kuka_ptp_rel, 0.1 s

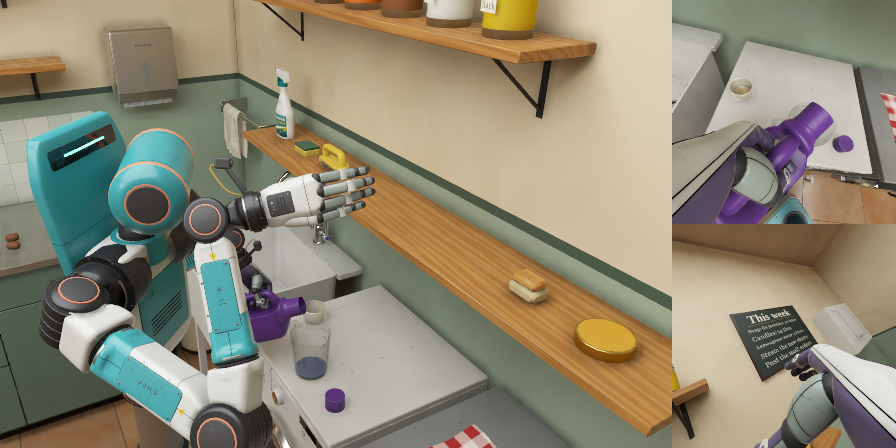R joints 68 16 -22 137 22 -88 100, 435 -12 842, 52 85 -8, 79 -44 43, 93, tips 15 -10 122, 21 103 119, 4 105 123, -13 105 119, -28 101 98. L joints -46 1 68 125 66 -86 41, 86 441 231, 35 -66 -67, -30 -75 59, 0, tips 16 -52 115, 24 -49 118, 6 -37 107, -12 -33 98, -21 -42 100. Torso joints 677. Camera 665 -872 1202, -24 86 -44, 96 27 0

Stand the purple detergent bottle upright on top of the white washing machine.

; hold
